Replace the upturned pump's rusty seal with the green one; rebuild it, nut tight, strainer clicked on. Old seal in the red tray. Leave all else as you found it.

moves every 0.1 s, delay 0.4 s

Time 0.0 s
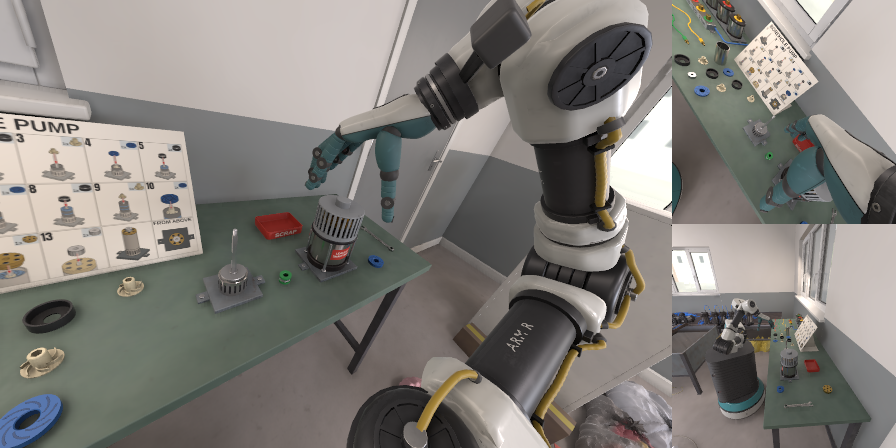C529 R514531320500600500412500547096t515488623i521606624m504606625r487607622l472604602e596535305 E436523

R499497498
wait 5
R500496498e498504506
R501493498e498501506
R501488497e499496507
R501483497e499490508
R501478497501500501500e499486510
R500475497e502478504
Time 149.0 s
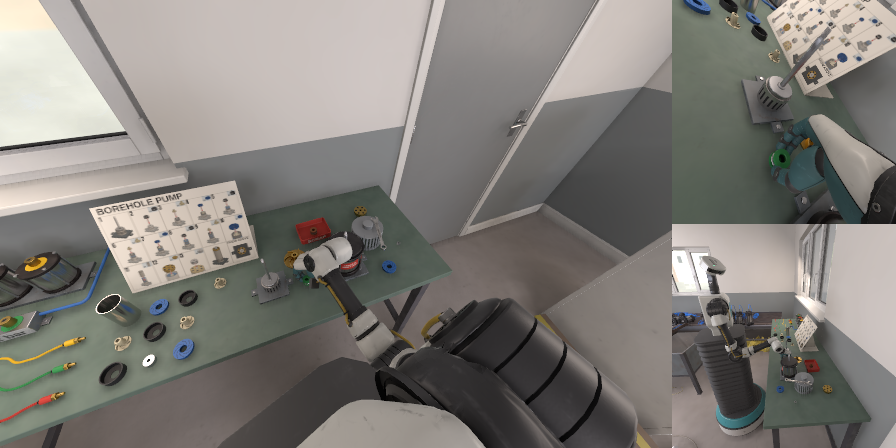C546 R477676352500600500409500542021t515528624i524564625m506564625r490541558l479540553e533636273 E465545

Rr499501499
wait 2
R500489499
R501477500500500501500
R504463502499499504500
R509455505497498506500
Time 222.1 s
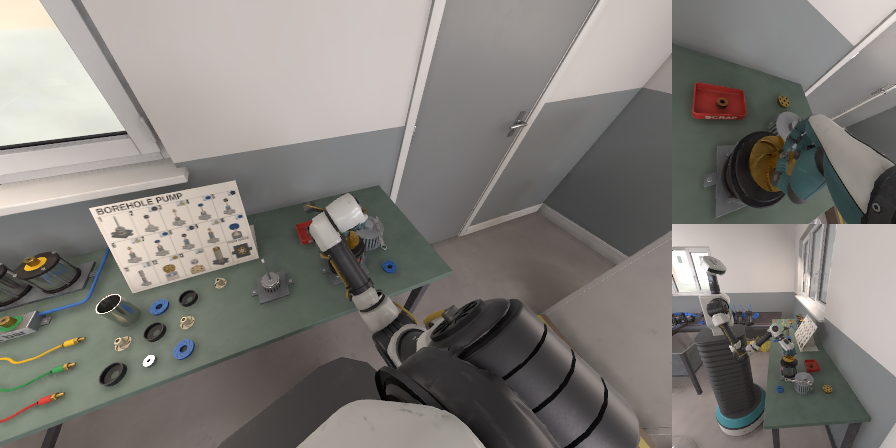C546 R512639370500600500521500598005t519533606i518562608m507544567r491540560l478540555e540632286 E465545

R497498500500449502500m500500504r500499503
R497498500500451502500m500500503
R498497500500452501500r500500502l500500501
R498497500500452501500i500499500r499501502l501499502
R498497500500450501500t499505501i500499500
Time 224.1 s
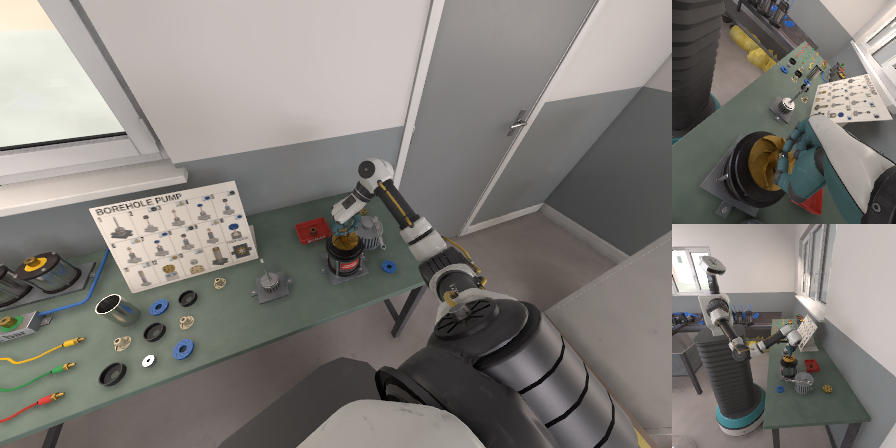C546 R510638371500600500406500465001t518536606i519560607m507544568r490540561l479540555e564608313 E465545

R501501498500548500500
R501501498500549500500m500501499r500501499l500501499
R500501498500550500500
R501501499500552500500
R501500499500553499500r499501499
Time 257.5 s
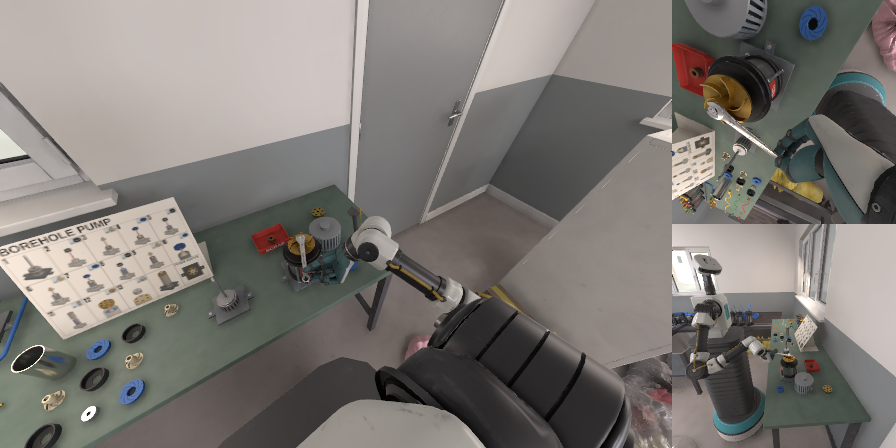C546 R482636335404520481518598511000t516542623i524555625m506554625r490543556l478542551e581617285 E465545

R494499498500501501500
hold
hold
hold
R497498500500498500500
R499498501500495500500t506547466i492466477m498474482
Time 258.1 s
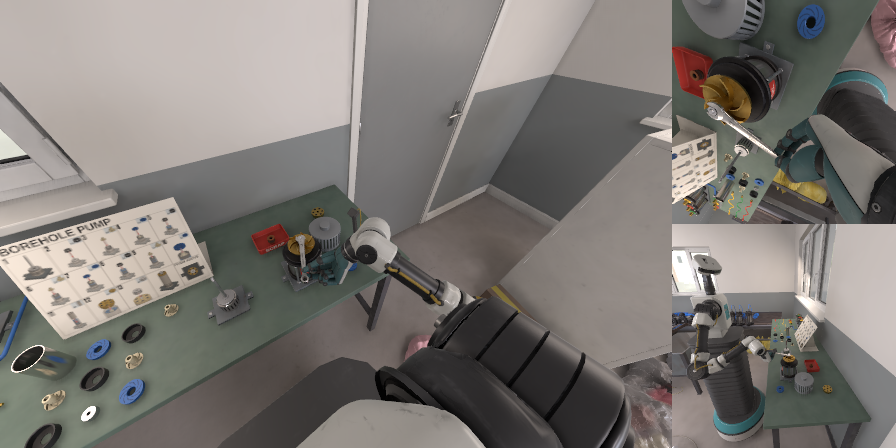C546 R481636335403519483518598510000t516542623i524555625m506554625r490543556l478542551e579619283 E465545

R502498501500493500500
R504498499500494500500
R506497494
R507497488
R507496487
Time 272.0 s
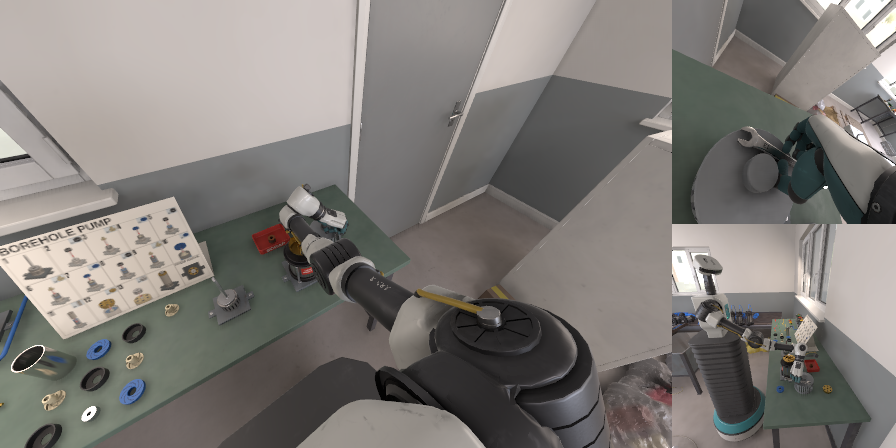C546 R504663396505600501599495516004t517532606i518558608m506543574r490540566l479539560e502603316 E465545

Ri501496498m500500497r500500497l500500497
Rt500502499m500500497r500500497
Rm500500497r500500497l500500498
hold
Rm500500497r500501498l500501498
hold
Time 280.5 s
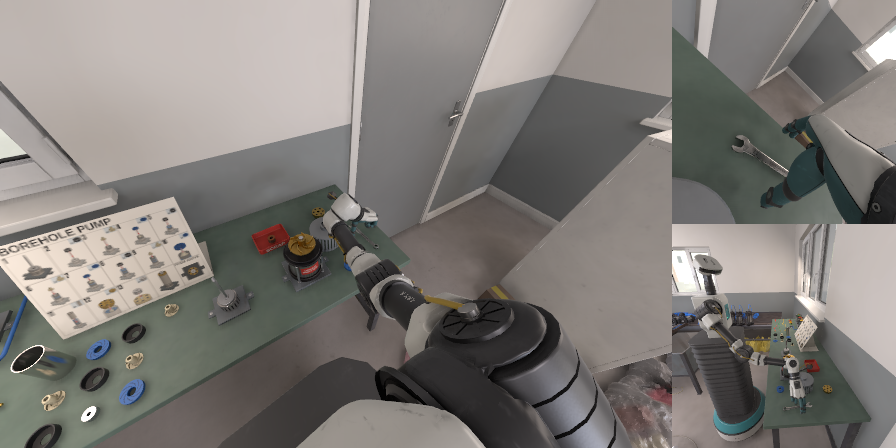C546 R530670407504600502577496564087t515497624i524598626m506599626r490540566l479539559e527617311 E465545

R465474491499467502500t500504500i500495500m500495500
R458474492499466503500t500499500i500499500m500499500
R454476493500466503500t500505499i500498499m500498499r500500499l500500499
R453478494500467502500t500502500i500499500m500498500r500500501l500500501
R460483495500469501500t500503500i500498500m500497500r500501500l501500500
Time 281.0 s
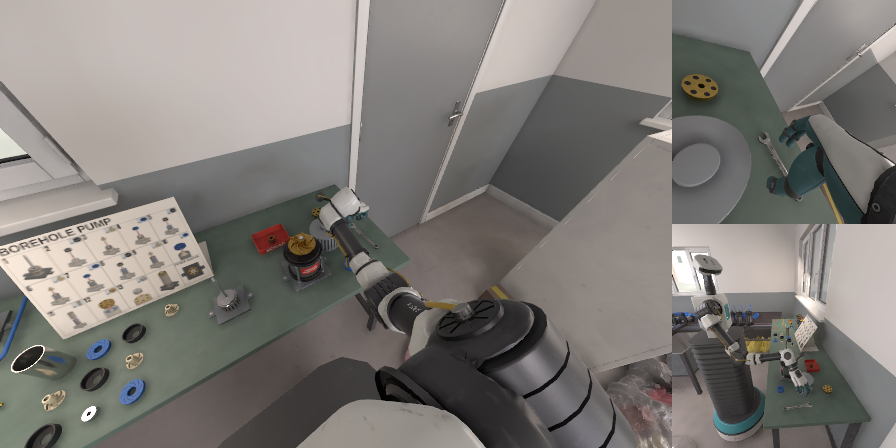C546 R518658404503600500536499593054t515512625i524581625m506581626r490540566l479539559e532622305 E465545

R470488496499472501500t500499500i500500501m500500501r500500501l501500501
R482493497500477501500m500501500
R491496498500482500500i500501500m500501500
R497498498500488500500
R498498499500493500500
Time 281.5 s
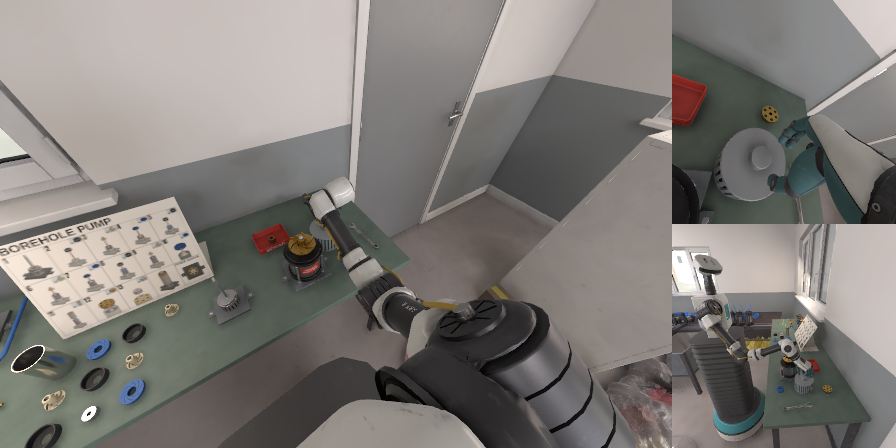C546 R495648402500600500476500597048t515515625i524579625m506579626r490541566l479539559e528621306 E465545

R499498499
hold
hold
R500508498t500502500i500499500m500499500
R501518498t500501500
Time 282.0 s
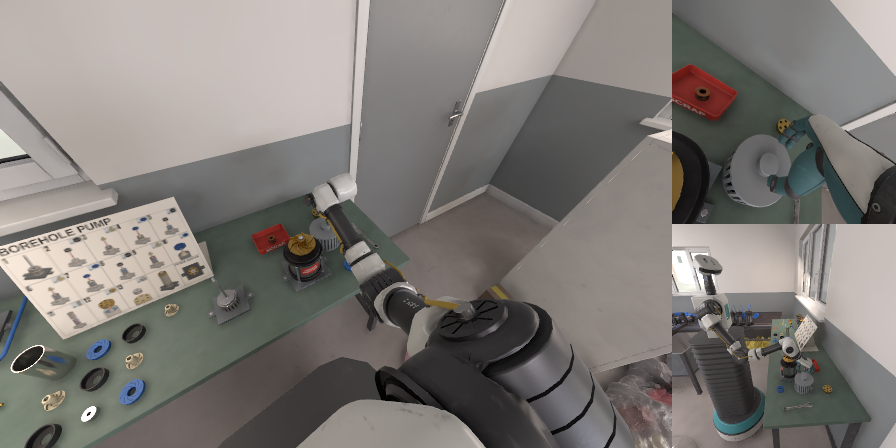C546 R492648402500600499457500590050t515514624i524580625m506580626r490540566l479539560e529620308 E465545

R501523497
R500519498
R500514498
R500507499
R500502499
hold
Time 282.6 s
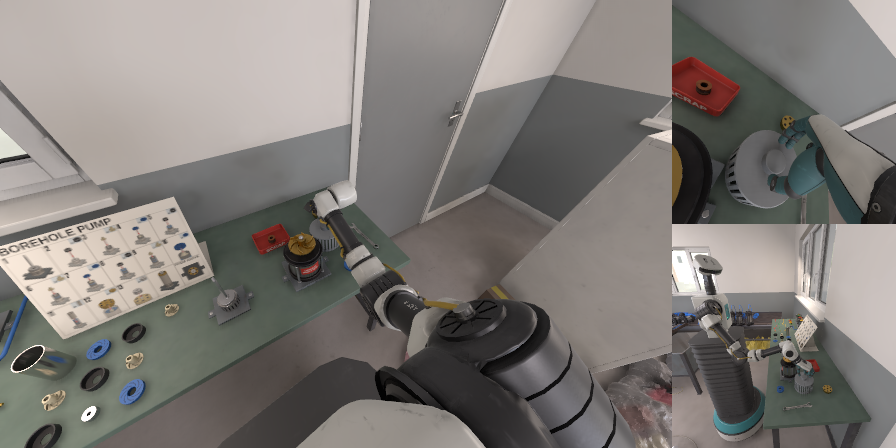C546 R493656401500600499457500590049t515515624i524579625m506579626r490540566l479539560e529621306 E465545

hold
Rt500506500i500494500m500494500
Rt500512500i500488500m500488500
Ri500488500m500487500
Rt500506500i500494500m500494500
Rt500504499i499498499m500498498r500500499
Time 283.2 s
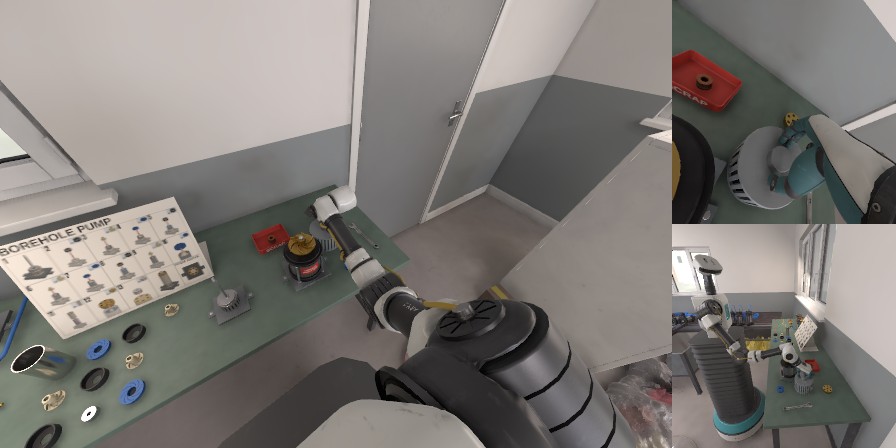C546 R493658402500600499457500590048t515515624i524578625m506578626r490540566l479539560e529622305 E465545

Rt501514496i499495498m500495497r500500497l500500498
Rt502523494i499490497m499490496
Rt502523493i499489497r500500497l501500497
Rt502523494i498488497m500488496r500500497
Rm500488496r500500497l501501497
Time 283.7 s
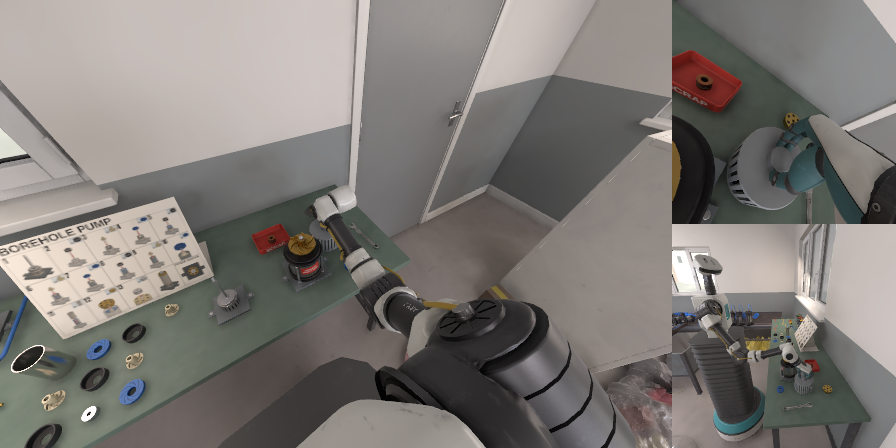C546 R493658402500600499457500590033t515522625i524570625m506570625r490540565l479539559e529622305 E465545

Rr500500497
Rr500500497l500500498
Ri499488497r500500497l500500498
hold
Rr500501498l500501498
hold
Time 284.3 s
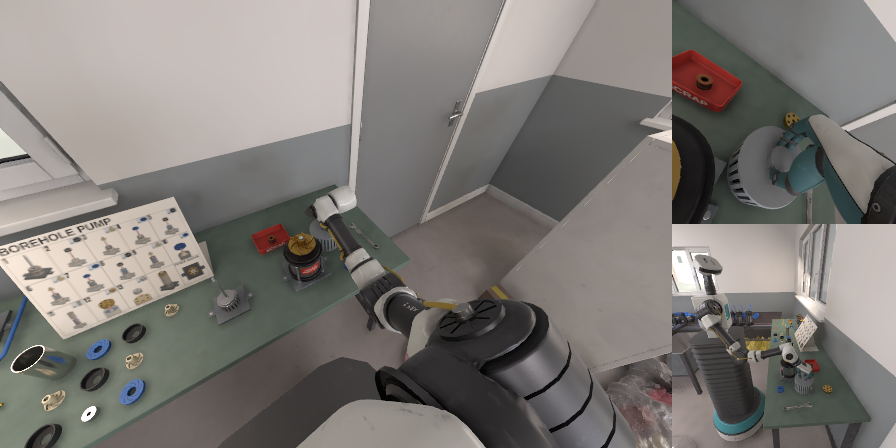C546 R493658401500600499457500590032t516523624i523569625m506569625r490540560l479540555e529622305 E465545

R500492498
R500482498r499501499l500501499
R499470498501500499500
R499459497501500498500
R499451493501500497500t501523493r500502499
R500444488502500495500
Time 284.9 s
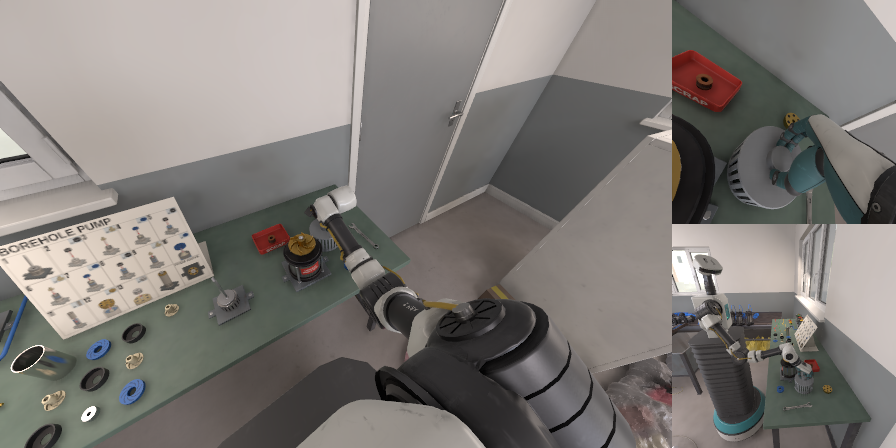C546 R493658401500600499457500590031t516523624i524569625m506569625r491541557l479540552e529622305 E465545

R499442481504499495500
R497444473506498494500
R495448466507497496500
R492452460507496498500
R487460456505494501500
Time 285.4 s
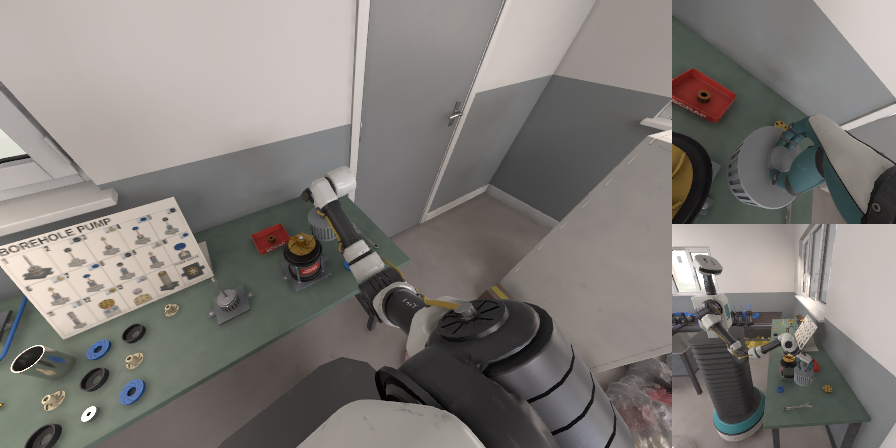C546 R493635398505600502457500590031t515523624i524569625m506569625r490543556l478541551e527619308 E465545

R479468453504491503500
R471478456501492505500
R465488462497496505500
R468497472493503504500
R479502482489508503500
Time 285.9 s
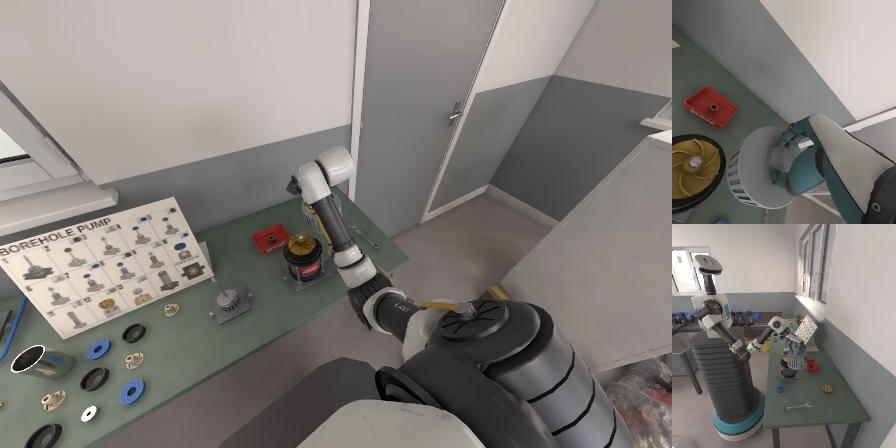C546 R490613383508599513452492588031t515523624i524569625m506569625r490543556l478541551e521621304 E465545

R490512490488510501500
R497526496492507500500
R499534497
R500529497
R500518497
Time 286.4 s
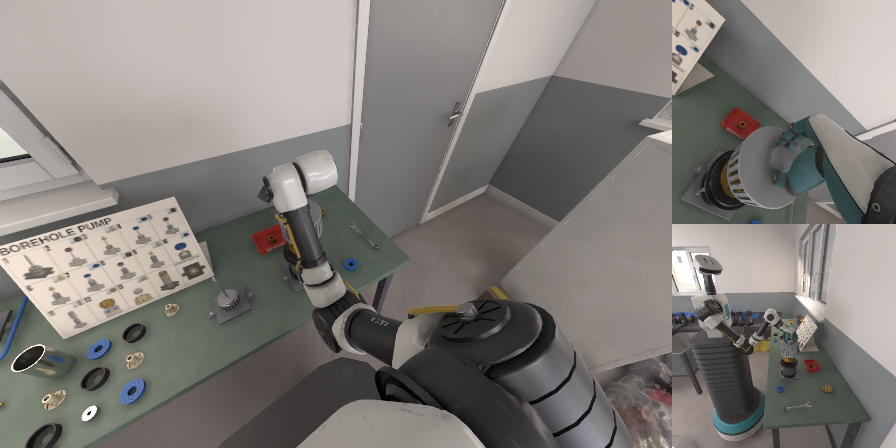C546 R475609367500600505453496588031t515523624i524569625m506569625r490543556l478541551e502621295 E465545

R499509498500500500500
R499503499
hold
hold
hold
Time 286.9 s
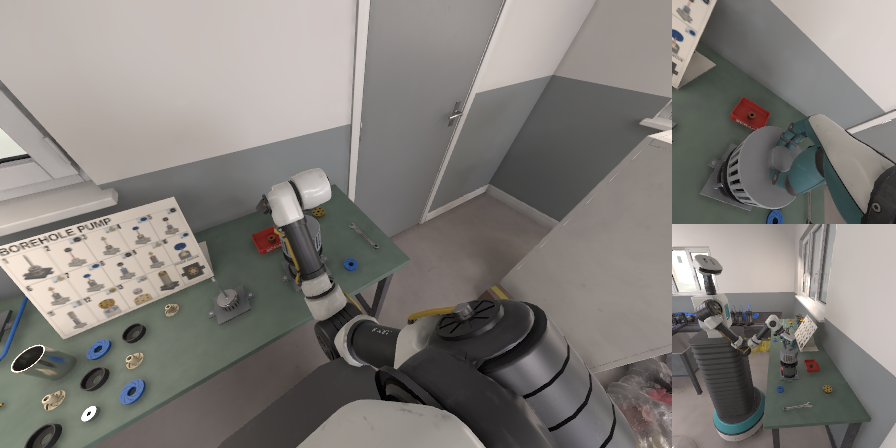C546 R475622366500600500457500590031t515523624i524569625m506569625r490543556l478541551e505625289 E465545

R500503498
R500508498
R500511498
R501511498
R501511499
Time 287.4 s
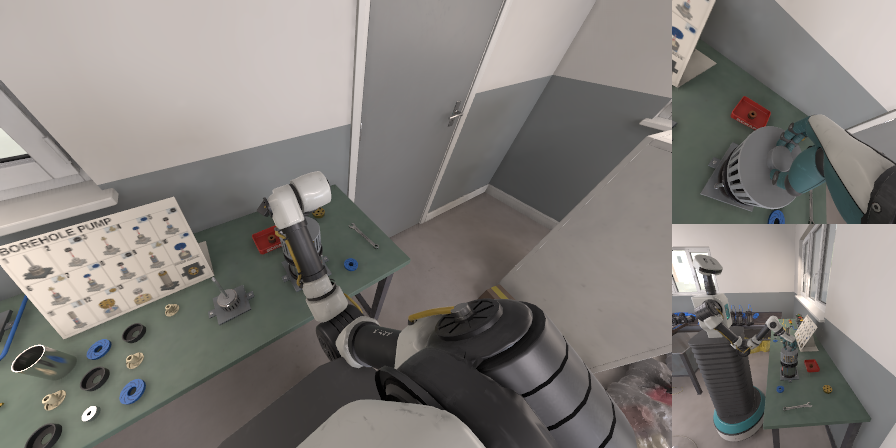C546 R475624366500600500457501590031t515523624i524569625m506569625r490543556l478541551e506626288 E465545

R500511499
R500511498
R500515498
R500516498
R500516499
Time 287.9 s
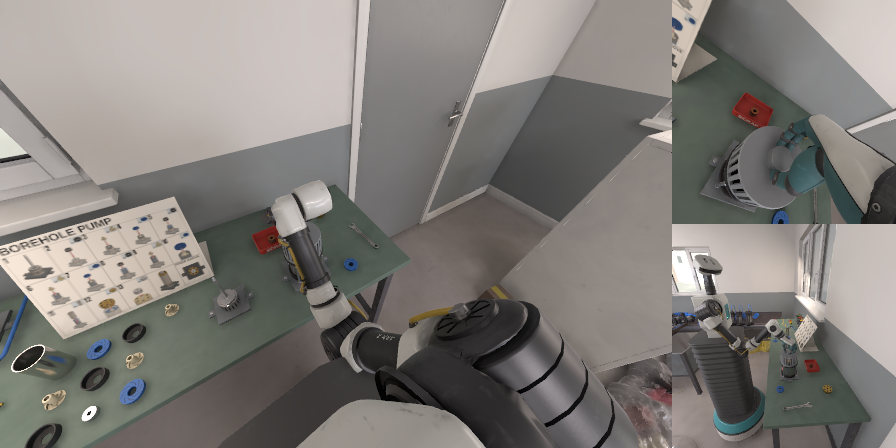C546 R475629366500600500457500590031t515523624i524569625m506569625r490543556l478541551e508628286 E465545

hold
R500516498
hold
hold
R500510498
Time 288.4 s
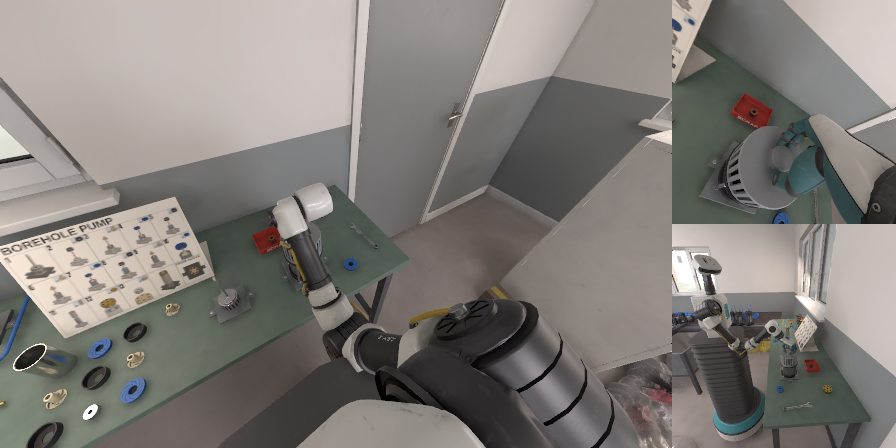C545 R475630367499600501457499590031t515523623i524569625m506569625r490543556l478541551e509629287 E465545

R500505498
R500500499
R500497498
R500495498
R500495498
R500495498
hold
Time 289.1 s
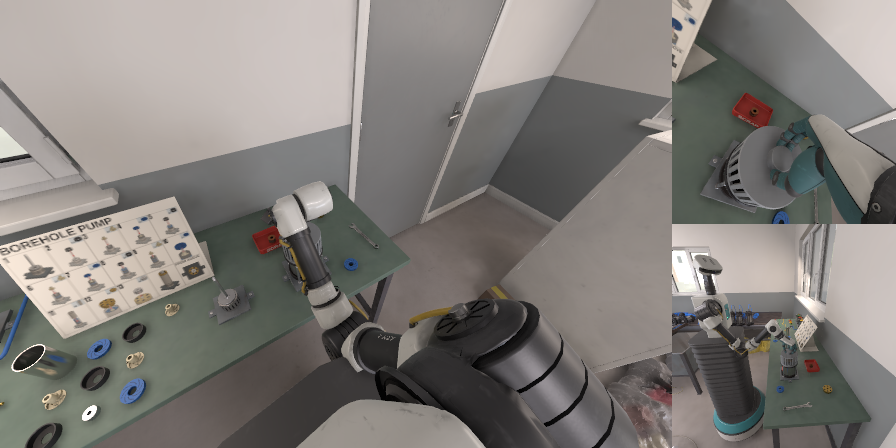C546 R475629366500600500457500590031t515523624i524569625m506569625r490543556l478541551e509628286 E465545

hold
Rt501512498i499494499m500494498
Rt500499500i500499500m500499500
Rt500498500i500502500m500502500
Rt500496500i500504500m500504500
Rt500492500i500509500m500509500r500499502l500499502
Rt500493500m500508499r500497503l501497503
Rt500496500m500505499r500498506l500498505
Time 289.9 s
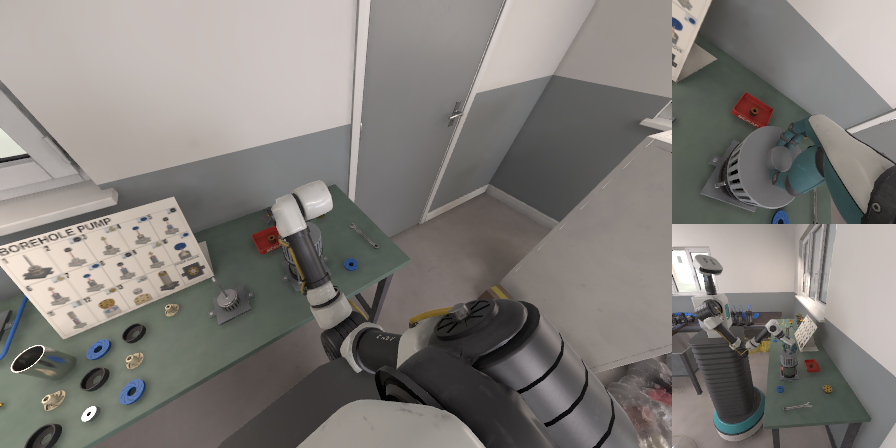C546 R475629366500600500457500590033t515522624i524570626m506570626r490543556l478541551e508628285 E465545

Ri499501500m500501500r500499503
R499494499r500500502l500500502
R500484498r500500502l501500502
R500473498
R499465499r500500502l501500502
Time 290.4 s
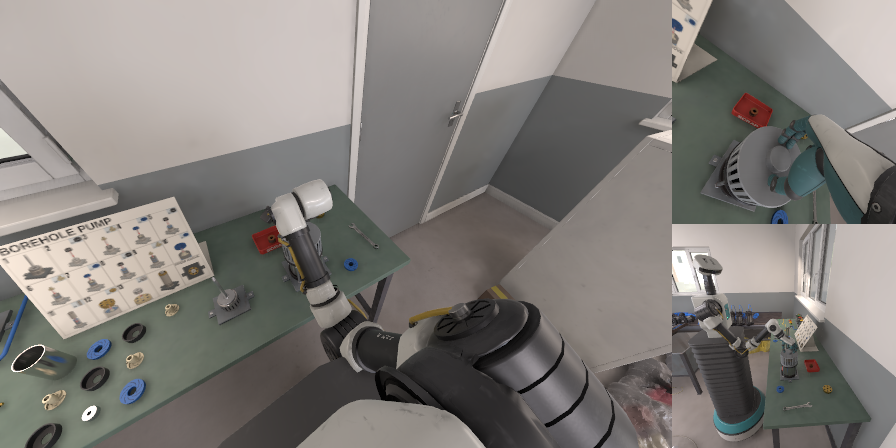C546 R475628366500600500457500590051t515514624i524580626m506580625r490540561l478539555e508628286 E465545

R499465499r500500502l500500502
R499471499r500500502
R500481498r500500502
R500488498
hold
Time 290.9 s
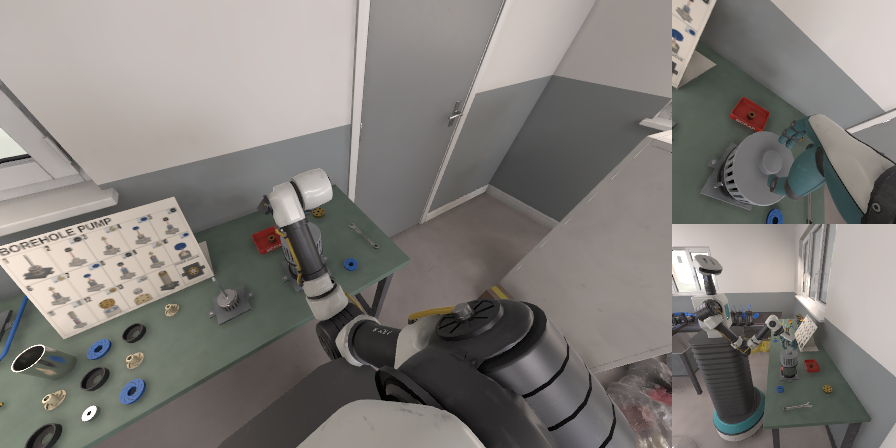C546 R475618366500600500457500590050t515514624i524579626m506580626r490540563l479539558e503623292 E465545

R500497499
hold
hold
hold
hold
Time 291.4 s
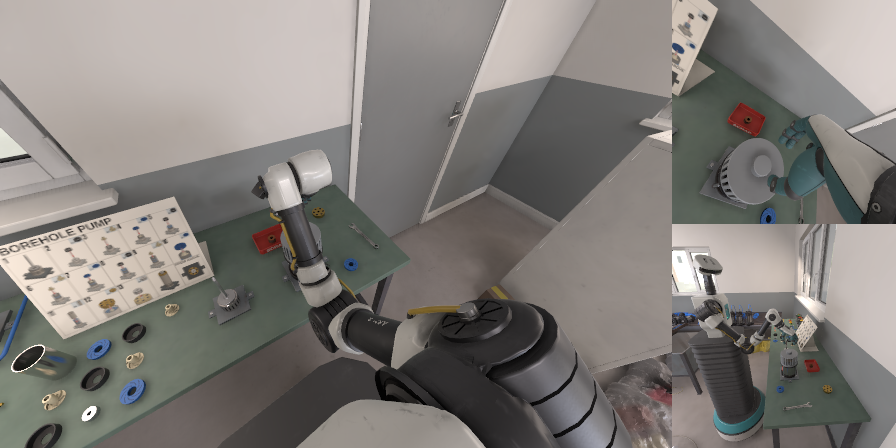C546 R475611366500600500457500590050t515514624i524579626m506580626r490540566l478539559e502621295 E465545

hold
hold
hold
hold
hold
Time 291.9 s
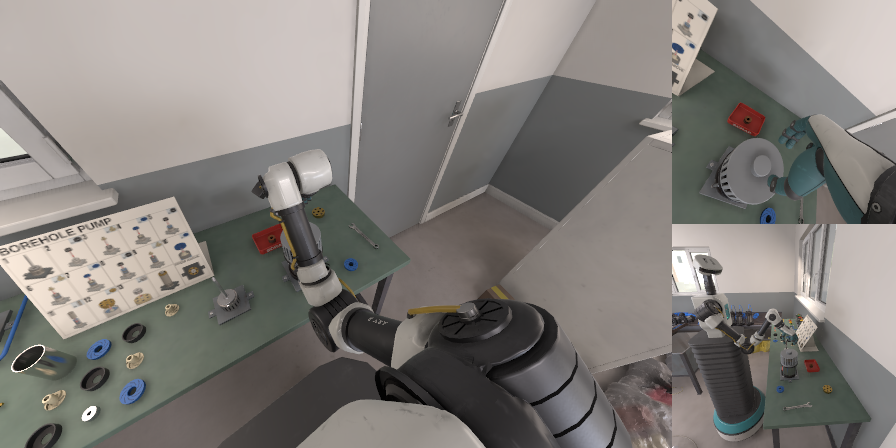C546 R475611366500600500457501590050t515514624i524579626m506580626r490540566l478539559e502621295 E465545

hold
hold
hold
hold
hold
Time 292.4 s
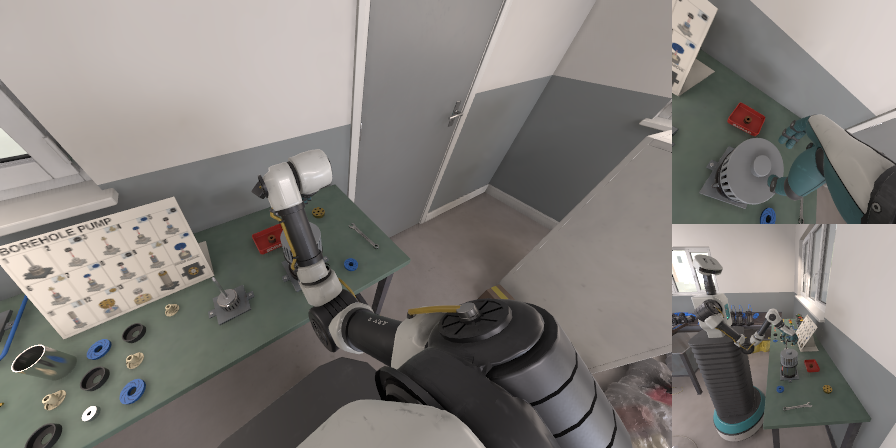C546 R475611366500600500457501590050t515514624i524579626m506580626r490540566l478539559e502621295 E465545

done
